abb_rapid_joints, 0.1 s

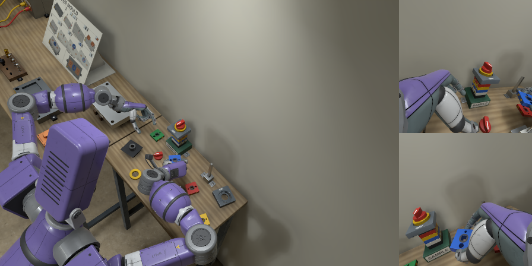R joints 129 28 -101 121 -148 78 -24, 559 38 120, 42 61 -67, 82 -57 0, 27, tips 15 18 124, 15 76 125, 6 45 63, -10 42 56. L joints 137 73 -109 98 124 -34 21, 572 245 122, -1 -71 -71, -100 2 0, 42, tips 16 -7 125, 15 -86 126, 6 -44 74, -10 -40 66. Torso joints 344. Base. Camera 52 -519 1310, 45 40 -80, 75 -66 9
T_ROB_R: MoveAbsJ [129.1,28.4,-100.9,121.3,-147.8,78.3,-24.4], vmax, fine, tool0;
T_ROB_R: g_MoveTo 27.1;
T_ROB_R: Set_thumb [14.7,18.3,124.3];
T_ROB_R: Set_index [15.0,76.3,125.0];
T_ROB_R: Set_middle [6.3,44.6,63.3];
T_ROB_R: Set_ring [-10.0,42.1,56.2];
T_ROB_L: MoveAbsJ [136.7,73.3,-109.2,97.9,124.1,-34.1,20.6], vmax, fine, tool0;
T_ROB_L: g_MoveTo 42.3;
T_ROB_L: Set_thumb [15.6,-7.5,124.5];
T_ROB_L: Set_index [15.3,-85.6,125.6];
T_ROB_L: Set_middle [6.3,-43.9,73.8];
T_ROB_L: Set_ring [-10.1,-39.8,65.6];
Set_torso [343.7];
Set_base [0.0,0.0,0.0];

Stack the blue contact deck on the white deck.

T_ROB_R: MoveAbsJ [129.7,33.3,-101.0,124.2,-147.3,69.2,-30.9], vmax, fine, tool0;
T_ROB_R: g_MoveTo 12.2;
T_ROB_R: Set_thumb [15.2,29.6,122.6];
T_ROB_R: Set_index [16.2,64.2,123.3];
T_ROB_R: Set_middle [6.3,44.6,63.4];
T_ROB_R: Set_ring [-10.0,41.3,56.6];
T_ROB_L: MoveAbsJ [136.8,73.3,-109.3,97.9,124.0,-34.1,20.7], vmax, fine, tool0;
T_ROB_L: Set_thumb [15.6,-7.6,124.5];
T_ROB_L: Set_index [15.5,-86.0,125.6];
T_ROB_L: Set_middle [6.3,-43.6,73.2];
T_ROB_L: Set_ring [-10.1,-39.8,65.7];
Set_base [-0.2,0.1,0.0];
